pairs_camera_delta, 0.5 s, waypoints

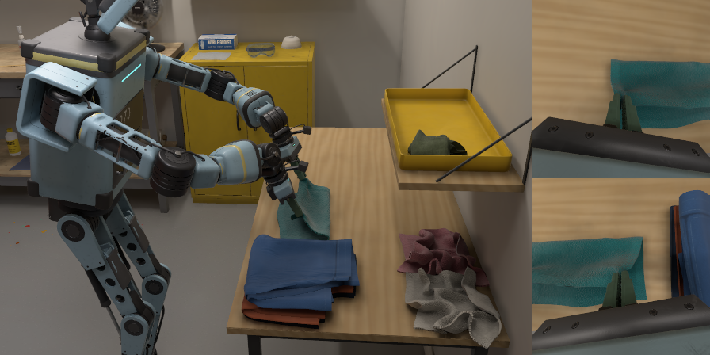R 93 99 1674, 47 77 43, 10 44 -89, 4. L 117 -8 1888, 45 85 27, -31 43 -85, 6. Base. Camera 1717, -4 -89 -45

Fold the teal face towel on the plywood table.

R: position x=-8 y=+10 z=+0 rotation rx=-0.2 ry=+1.0 rz=-1.9 grip=-4 | L: position x=-12 y=+10 z=+2 rotation rx=-0.5 ry=+0.9 rz=-1.9 grip=+1 | base forward=+1 left=+0 turn_left=+0.0
